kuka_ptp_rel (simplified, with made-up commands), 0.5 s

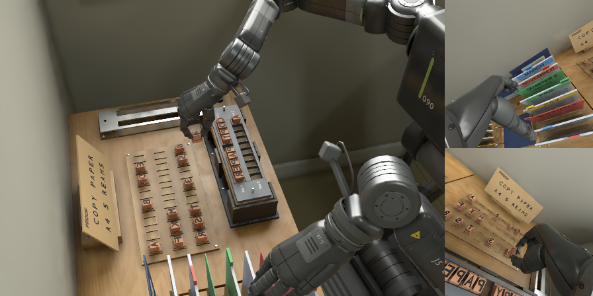R joints 79 60 -82 110 -131 70 -116, 523 -279 133, 1 0 -100, 99 -14 1, 6, tips 15 32 124, 15 61 125, 7 44 63, -10 41 57, -22 41 51. L joints 78 37 -40 97 52 -105 37, 551 230 324, -1 0 -100, -100 0 1, 96, tips 15 12 123, 21 -106 124, 4 -106 125, -13 -107 122, -28 -104 102. Torso joints 282. Base. Camera 777 508 1015, -25 -61 -75, -93 37 1

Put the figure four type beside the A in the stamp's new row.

R: PTP_REL {A1 -4.23, A2 16.90, A3 0.36, A4 19.98, A5 -2.68, A6 -0.47, A7 5.55}
R: GRIP(0.0)
R: SET_ring({ring_x 0.4, ring_y 1.7, ring_z -0.8})
L: PTP_REL {A1 0.00, A2 -0.08, A3 -0.07, A4 -0.32, A5 -0.07, A6 0.16, A7 -0.16}
